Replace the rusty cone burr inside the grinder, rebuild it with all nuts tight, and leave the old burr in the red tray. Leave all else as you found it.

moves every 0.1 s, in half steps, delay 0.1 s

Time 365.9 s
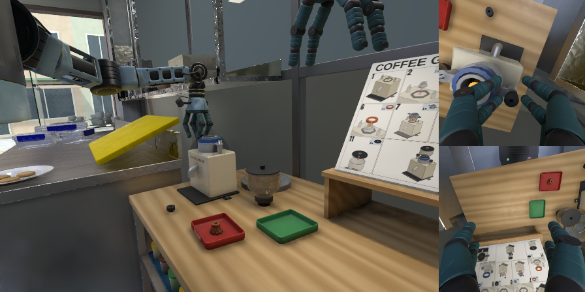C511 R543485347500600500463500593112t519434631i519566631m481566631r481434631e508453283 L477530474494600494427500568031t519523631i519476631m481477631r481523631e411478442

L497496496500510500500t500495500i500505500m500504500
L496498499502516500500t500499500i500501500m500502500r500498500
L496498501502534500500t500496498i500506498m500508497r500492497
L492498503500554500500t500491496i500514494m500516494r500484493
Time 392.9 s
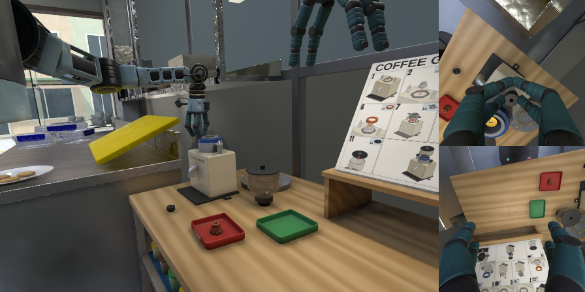C511 R544485347500600500463500593112t519434631i519566631m481566631r481434631e508453283 L477531480493600505561500579000t519508627i519496626m481482631r481517630e411477442

L510498511502616500500t500508503i500491503m500505499r500497499
L511498508500616500500r500496499
L513498504500610500500t500493497i500509495m500521491r500480492
L514498502500604500500t500480490i500527483m500536480r500465481
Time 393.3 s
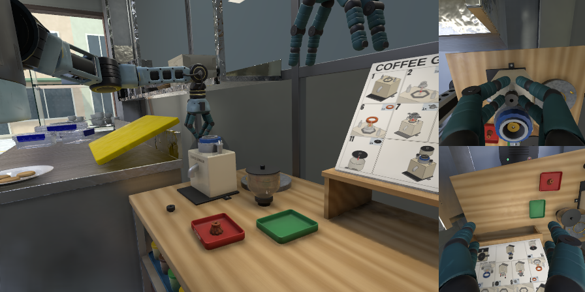C511 R543485347500600500463500593112t519434631i519566631m481566631r481434631e508453283 L479531481498600508597500522000t519510628i519494627m481482631r481517631e412476442

L512498500502600498500t500475485i500533475m500542471r500459472
L512498498502598498500t500484490i500523483m500539475r500462476
L511498494502598500500t500490494i500515490m500532483r500470483
L513498494500596500500t500496498i500506497m500523490r500478490
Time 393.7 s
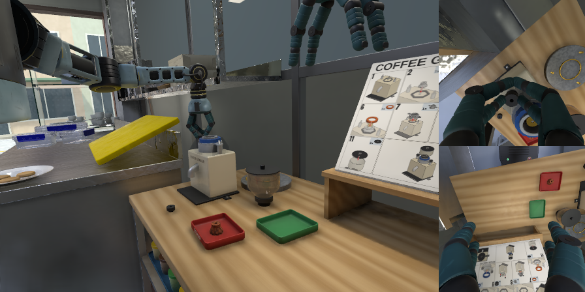C511 R543485347500600500463500593112t519434631i519566631m481566631r481434631e508453283 L481531481502600508596500470000t519507627i519497625m481483631r481517631e411476442

L511498492500596500500t500503501i500497501m500514495r500487495
L511498490500598500500t500508503i500488504m500504499r500496499
L508498487500598500500t500508503i500489504r500496499
L508498487500592498500t500501500i500498501m500512496r500488496
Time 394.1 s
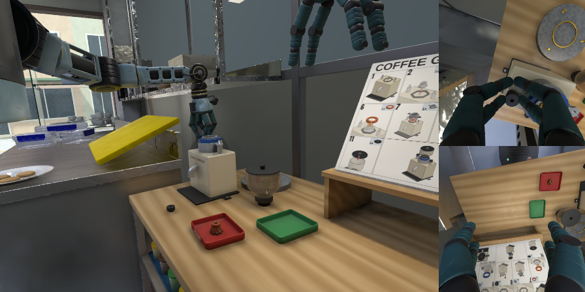C511 R543485347500600500463500593112t519434631i519566631m481566631r481434631e508453283 L483531480506600506563500422008t519514629i519489628m481482631r481519631e411476442

L504498489500564498500t500486493i500519489m500528486r500471486
Lt500475485i500534476m500540473r500459473
L499498496500510500500t500478487i500530478m500541472r500458472
L499498496t500485492i500522485m500537476r500461476
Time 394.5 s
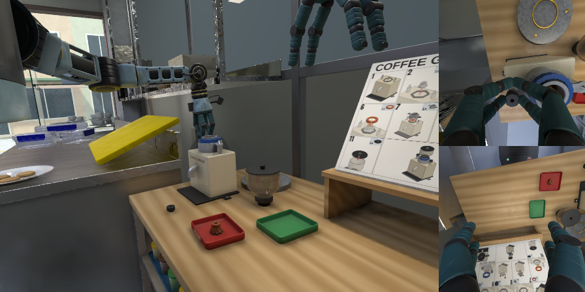C511 R543485347500600500463500593112t519434631i519566631m481566631r481434631e508453283 L484531479508600503539500408000t519507626i519497624m481484630r481518631e411476442

Lt500491496i500514492m500530483r500468483
L500498498500496500500t500495498i500509495m500526487r500473487
L498498500500478500500t500501500i500501499m500519492r500480491
L496498503500452500500t500512503i500486504m500504498r500494497
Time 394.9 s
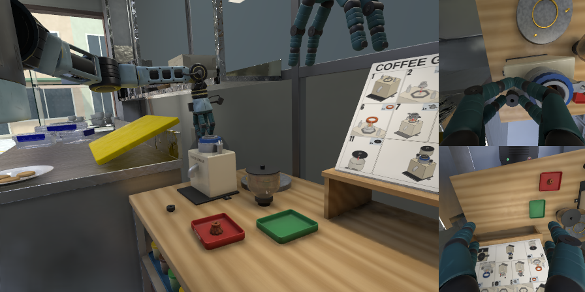C511 R543485347500600500463500593112t519434631i519566631m481566631r481434631e508453283 L484531479507600504545500411000t519509627i519496625m481484631r481518631e411476442

L491498508500418500500t500519504i500476506m500494500r500504500
L487498508500390500500t500517504m500493500r500506500
L483498509500374500500t500510502m500493500r500506500
L481498505502370500500t500502501i500495502
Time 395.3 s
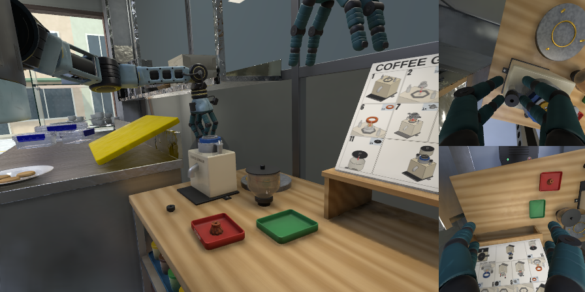C511 R544485347500600500463500593112t519434631i519566631m481566631r481434631e508453283 L482531481504600507590499456036t519527631i519474630m481477631r481523631e411476442

L480498501502368500500m500499500r500501500
L479498497500368500500
L479498495500368500500t500499500i500501500
L480498491500368500500t500499500i500501500
